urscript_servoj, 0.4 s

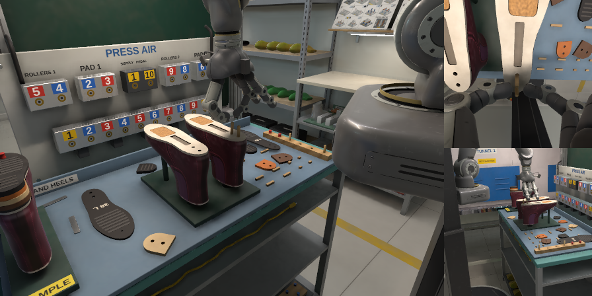R joints -3 16 -12 130 -10 41 90, 445 -66 237, -2 -5 -100, -34 -94 5, 16, tips 0 -21 158, 30 125 157, 0 19 160, -30 125 157. Torso joints 850. Base. Camera 108 547 479, 47 -78 -42, -86 -51 -2
servoj([-0.0491, 0.2797, -0.2027, 2.2733, -0.1692, 0.7072, 1.5742])
rq_move(228)
set_thumb([0.000, -0.021, 0.158])
set_index([0.030, 0.125, 0.157])
set_middle([0.000, 0.019, 0.160])
set_ring([-0.030, 0.125, 0.157])
set_torso([0.850])
set_base([0.000, 0.000, 0.0000])

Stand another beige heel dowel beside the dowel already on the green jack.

servoj([0.0010, 0.2650, -0.1806, 2.2870, -0.0995, 0.6899, 1.4960])
set_index([0.030, 0.124, 0.157])
set_middle([0.000, 0.018, 0.160])
set_ring([-0.030, 0.124, 0.157])
set_base([0.000, 0.000, -0.0001])
